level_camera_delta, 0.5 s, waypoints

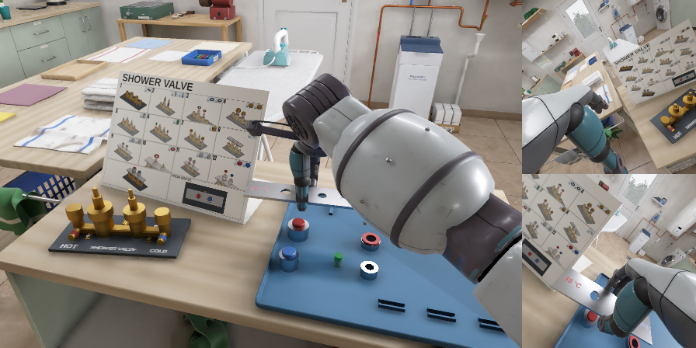R 84 435 657, -1 100 0, 20 0 98, 52, tips 23 23 153, 34 95 154, 9 95 154. L -562 232 647, 0 100 0, -22 0 -98, 119, tips 21 14 152, 30 -130 154, 6 -130 154. Camera 547, 0 51 86, 100 1 0

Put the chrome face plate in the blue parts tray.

R630533546500509499485t503531492i498483497m500485496 L500500500
